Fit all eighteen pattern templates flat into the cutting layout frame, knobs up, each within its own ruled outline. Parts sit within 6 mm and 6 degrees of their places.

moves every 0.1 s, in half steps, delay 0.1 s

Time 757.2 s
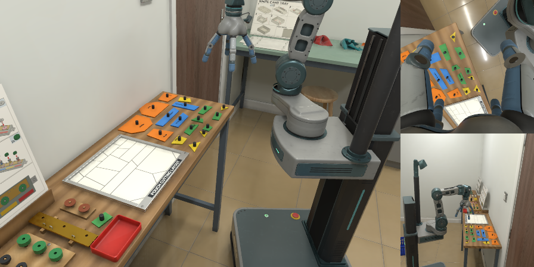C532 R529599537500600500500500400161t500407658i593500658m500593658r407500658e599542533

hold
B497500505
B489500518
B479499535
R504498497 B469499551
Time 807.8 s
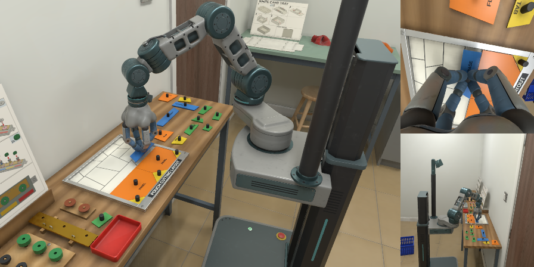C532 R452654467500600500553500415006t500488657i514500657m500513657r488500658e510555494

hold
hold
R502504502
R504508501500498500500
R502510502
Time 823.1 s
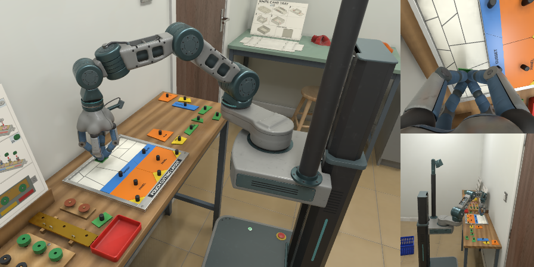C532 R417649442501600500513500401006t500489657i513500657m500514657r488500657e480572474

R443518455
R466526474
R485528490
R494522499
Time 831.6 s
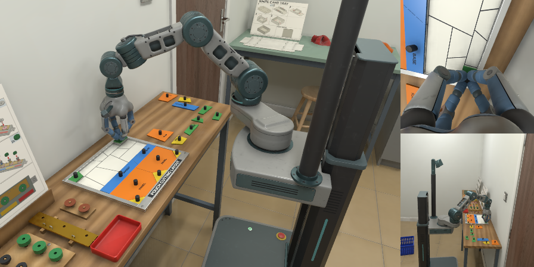C532 R430655486500600500438500578006t500487656i512500657m500513656r487500657e496564500

R500508500
R500512500
R499508504
R497502510t500509495i483500490m500485491r517500490
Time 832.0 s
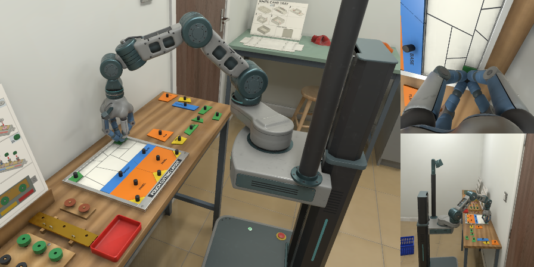C532 R430657487500600500438500578006t500487656i512500657m500513656r487500657e495564500

R497500508t500503498i494500497m500495497r506500497
R498502502t500499500i501500500m500501500r499500500
R500500502t500497500i503500500m500503500r497500500
R500496502t500496500i505500500m500504500r495500500
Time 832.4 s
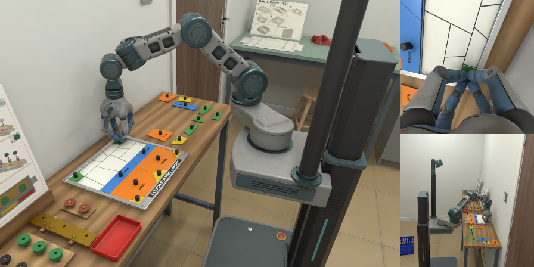C532 R430657487500600500438500578011t500485657i514500657m500515657r485500657e495564500

R500496502
hold
Rt500499500i503500500m500502500r498500500
Rt500498501r498500500
Rt500498501m500502501
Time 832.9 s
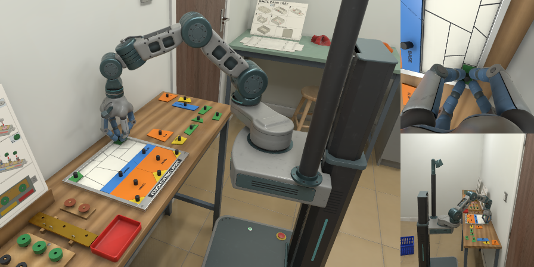C532 R430657488500600500438500578019t500481657i520500657m500519657r480500657e495564500

R500492500t500498501m500502501
R500478500i501500500
R509466505500502500500t500499500
R524462513500506500500
R550466530500512500500
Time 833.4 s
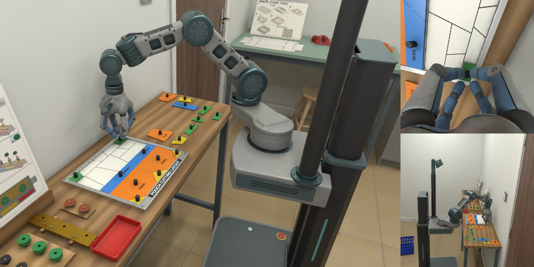C532 R431652488500600500439500579021t500480657i520500657m500520657r480500657e499561501

R575474546500518500500
R595484558500524500500
R603494563500526498500
R610500564500526498500
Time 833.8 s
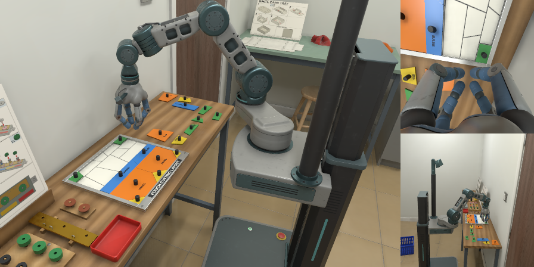C532 R447647498499600500451499587021t500480657i521500657m500520657r480500657e516553508

R610500566500526498500
R610500566500528498500
R608500566500528498500
R608500566500528498500
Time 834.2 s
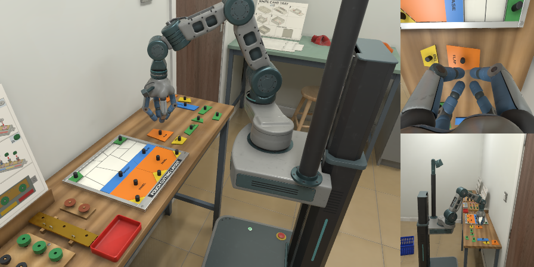C532 R473647513500600500471500596021t500480657i521500657m500520657r480500657e536547514

R610498566500528498500
R610500566500526500500
R608500566500526500500
R608500566500528498500
